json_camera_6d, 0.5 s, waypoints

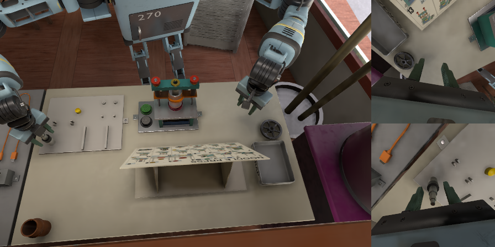R -533 51 854, -4 44 90, 43 -80 42, 51. L 225 -61 846, -4 44 90, -70 -65 29, 43. Base. Camera 866, 4 -44 -90
{"right": {"position": [-0.533, 0.051, 0.854], "rotation": [-0.902, -0.403, 0.156, 0.430, -0.801, 0.416], "gripper": 0.051}, "left": {"position": [0.225, -0.061, 0.846], "rotation": [-0.709, 0.621, -0.333, -0.704, -0.649, 0.289], "gripper": 0.043}, "base": [0.000, 0.000, 0.000]}

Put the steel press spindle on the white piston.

{"right": {"position": [-0.533, 0.056, 0.862], "rotation": [-0.902, -0.402, 0.157, 0.430, -0.801, 0.418], "gripper": 0.051}, "left": {"position": [0.225, -0.061, 0.846], "rotation": [-0.709, 0.621, -0.333, -0.704, -0.649, 0.289], "gripper": 0.043}, "base": [0.000, 0.000, 0.000]}
